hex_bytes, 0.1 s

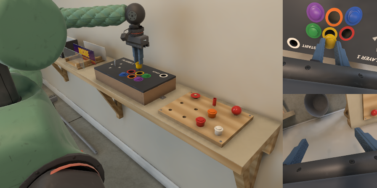R 425 171 428, 0 100 0, -60 0 80, 110. L -37 356 962, 0 100 0, -66 0 75, 23. Camera 491, -3 49 87, 100 7 0

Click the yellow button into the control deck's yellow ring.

8037FC8008008008000007FE7FB855800800800DED
